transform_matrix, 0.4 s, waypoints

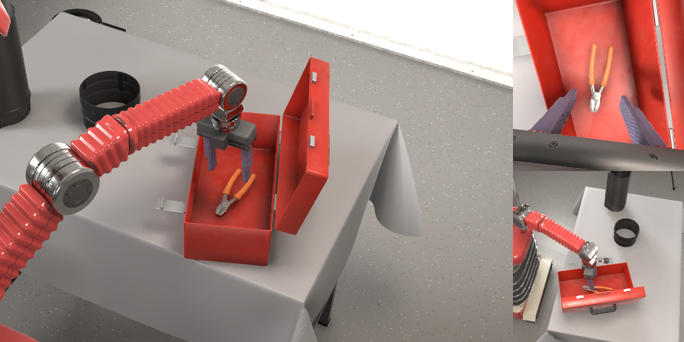R 316 699 1015, 3 14 -99, 100 -1 3, 78. Camera 883 -652 2416, -25 68 -69, 91 40 7
matrix: 0.002 0.999 0.035 0.316 0.990 -0.007 0.138 0.699 0.138 0.034 -0.990 1.015; gripper: 0.078

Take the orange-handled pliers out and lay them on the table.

matrix: 0.005 1.000 0.009 0.316 0.997 -0.005 0.080 0.727 0.080 0.008 -0.997 0.941
